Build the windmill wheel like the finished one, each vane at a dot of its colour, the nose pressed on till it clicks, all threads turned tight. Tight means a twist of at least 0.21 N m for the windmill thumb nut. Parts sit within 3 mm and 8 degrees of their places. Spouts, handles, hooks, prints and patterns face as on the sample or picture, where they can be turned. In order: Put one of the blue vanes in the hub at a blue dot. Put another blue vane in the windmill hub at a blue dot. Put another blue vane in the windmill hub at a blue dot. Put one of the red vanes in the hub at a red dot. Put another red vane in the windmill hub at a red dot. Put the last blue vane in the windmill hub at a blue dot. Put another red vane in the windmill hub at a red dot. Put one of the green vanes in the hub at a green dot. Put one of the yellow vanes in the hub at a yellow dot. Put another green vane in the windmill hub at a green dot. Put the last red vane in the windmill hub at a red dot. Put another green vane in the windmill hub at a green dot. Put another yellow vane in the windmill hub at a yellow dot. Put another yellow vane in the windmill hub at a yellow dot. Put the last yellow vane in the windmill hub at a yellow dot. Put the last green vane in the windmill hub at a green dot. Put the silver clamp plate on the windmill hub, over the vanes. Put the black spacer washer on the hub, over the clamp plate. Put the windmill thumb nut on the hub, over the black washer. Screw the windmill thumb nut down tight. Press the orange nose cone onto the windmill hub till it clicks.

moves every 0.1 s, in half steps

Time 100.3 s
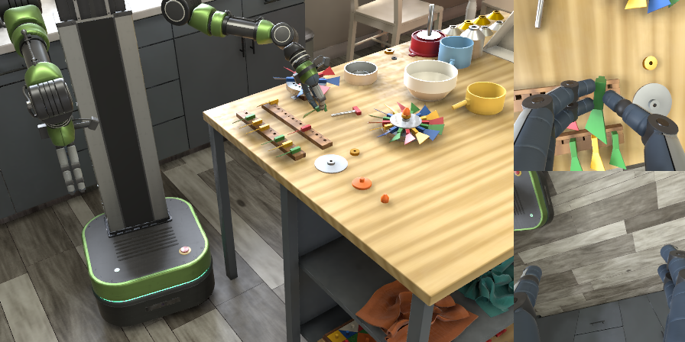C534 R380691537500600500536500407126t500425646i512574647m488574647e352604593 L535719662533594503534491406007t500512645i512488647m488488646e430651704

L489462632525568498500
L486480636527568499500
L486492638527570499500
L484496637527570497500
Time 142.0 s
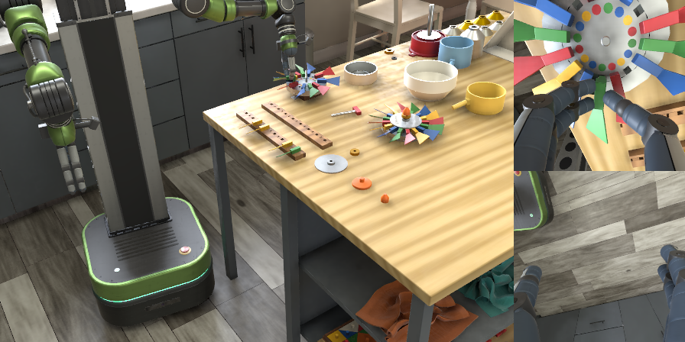C534 R381691537500600500536500407126t500425646i512574647m488574647e352604593 L516730737503600504518503402007t500513645i512488647m488488647e437650716

L496502499506500501500
L496504501
L498504502t500491497i500509496m500509496
L498504502
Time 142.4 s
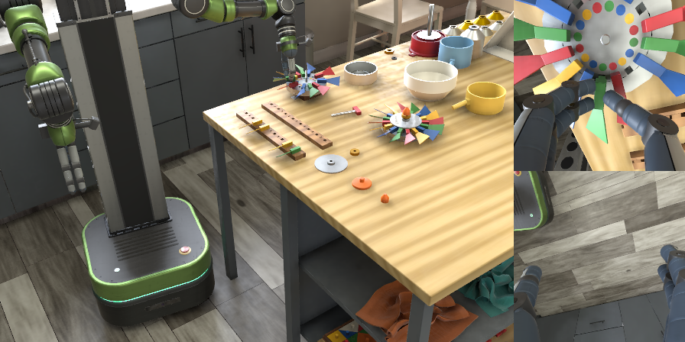C534 R381691537500600500536500407126t500425646i512574647m488574647e352604593 L516731737503600506518506402007t500513645i512488647m488489647e436650715

L498504502
L498506502
L498506502
hold
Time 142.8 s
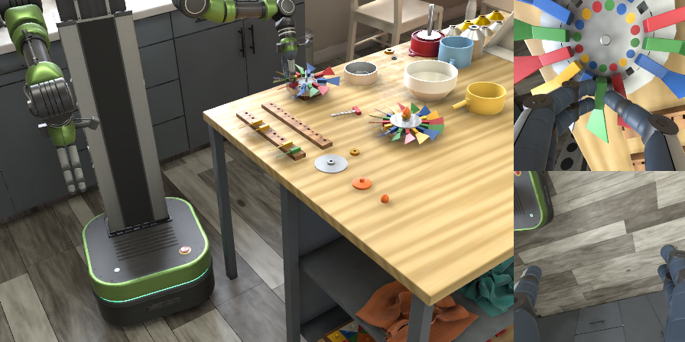C534 R381691537500600500536500407126t500425646i512574647m488574647e352604593 L516732737503600506518506402007t500513645i512489646m488489647e437650715

hold
hold
L498500502t500493498i500506498m500506498
Lt500498499i500502499m500502499
Lt500501500i500499500m500499500
